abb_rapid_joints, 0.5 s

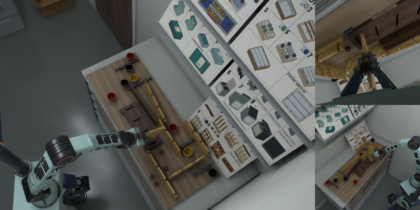R joints -18 25 6 116 7 2 3, 577 241 144, 54 27 -80, -26 95 15, 7. Torso joints 374. Base. Camera 446 -302 1744, 12 41 -90, 99 -13 7
MoveAbsJ [-17.9,25.3,5.6,116.0,7.2,1.9,2.8], vmax, fine, tool0;
g_MoveTo 7.0;
Set_torso [373.6];
Set_base [0.0,0.0,0.0];

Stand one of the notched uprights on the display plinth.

MoveAbsJ [-14.5,28.4,7.4,120.0,-1.0,-13.2,-4.2], vmax, fine, tool0;
g_MoveTo 0.0;
